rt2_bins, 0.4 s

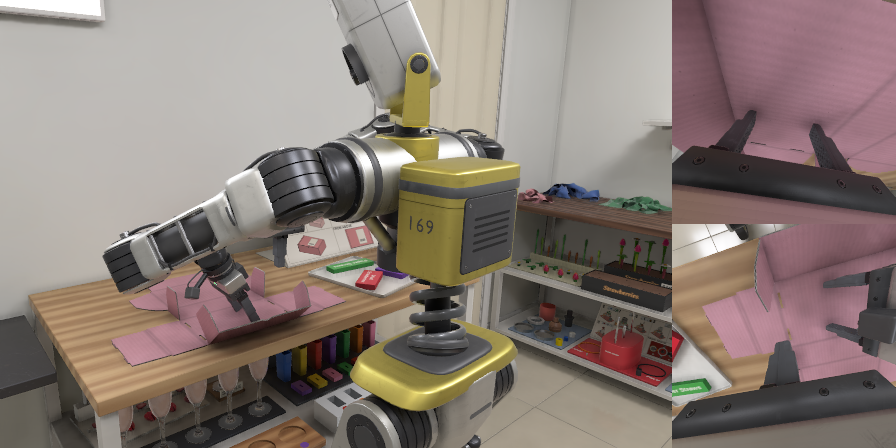R 461 -47 119, 6 0 -100, 8 100 0, 0. L 458 55 18, -4 -45 -89, 100 -9 0, 75. Base. Camera -508 647 505, 72 -65 -24, -67 -74 1

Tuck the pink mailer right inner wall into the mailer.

0 206 123 123 125 94 131 255 128 128 128 128 128 128 80 128 128 128
